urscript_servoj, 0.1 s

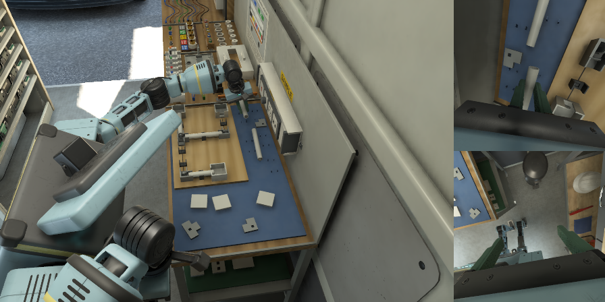R joints 28 130 49 113 -37 102 -130, 331 -278 339, 0 0 -100, 0 -100 0, 110. L joints 124 56 -80 52 84 -82 -92, 651 567 81, 27 2 -96, -96 -3 -27, 19. Torso joints 299. Base. Camera 417 -559 1009, 10 69 -72, 99 -13 1
servoj([0.4855, 2.2685, 0.8484, 1.9805, -0.6386, 1.7775, -2.2730]) # right
rq_move(0) # right
servoj([2.1726, 0.9736, -1.4005, 0.9071, 1.4652, -1.4399, -1.6068]) # left
rq_move(212) # left
set_torso([0.299])
set_base([0.000, 0.000, 0.0000])

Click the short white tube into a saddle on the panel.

servoj([0.4862, 2.2693, 0.8490, 1.9786, -0.6380, 1.7788, -2.2734]) # right
servoj([2.2439, 1.0415, -1.4748, 1.0678, 1.5144, -1.5862, -1.5182]) # left
rq_move(233) # left
